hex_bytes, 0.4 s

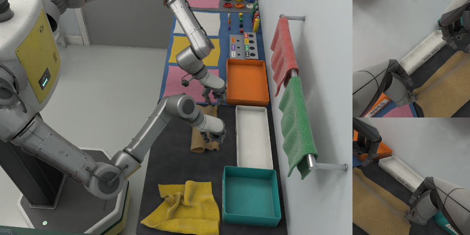R 134 992 722, 6 100 -1, 100 -6 -4, 10, tips 15 32 134, 16 69 135, 7 47 81, -11 43 71. L 153 990 905, 5 100 -1, -97 5 22, 10, tips 15 -32 134, 16 -69 135, 7 -48 80, -11 -44 71. Base. Camera 1036, 0 77 64, 100 0 0

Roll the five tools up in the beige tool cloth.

80083A75B800800800CF67F27BF8008038468008008008008008008007F77CC75A800800800CE37F28498008027BA800800800800800800800800800800
